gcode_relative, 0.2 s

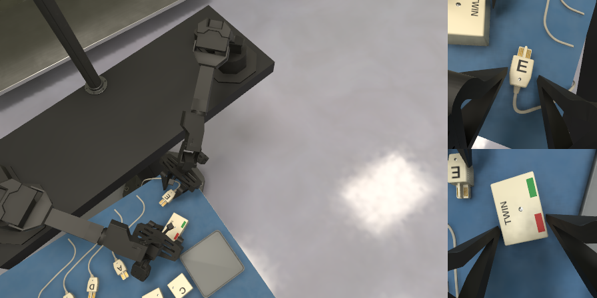R 457 -131 22, -15 40 -91, 94 35 0, 66. L 348 -44 21, 6 -59 -80, -99 -11 1, 43. Camera 744 -120 1127, -33 25 -91, 65 76 -2

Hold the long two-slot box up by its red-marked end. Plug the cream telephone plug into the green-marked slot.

T1 G91 G1 X-0.9 Y2.0 Z-6.0
T2 G91 G1 X1.4 Y-2.0 Z-6.3 A-0.2 B0.2 C0.4 S43.1
